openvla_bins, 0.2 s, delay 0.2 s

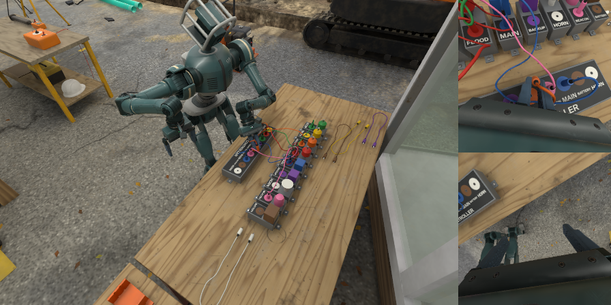R -200 -27 1055, 4 67 74, -76 51 -41, 110. L 139 -28 1242, 33 92 20, -89 38 -26, 14. Base. Camera 988, -4 -67 -74

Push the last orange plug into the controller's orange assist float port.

128 128 128 128 128 128 255 124 123 135 128 128 128 0 128 128 128
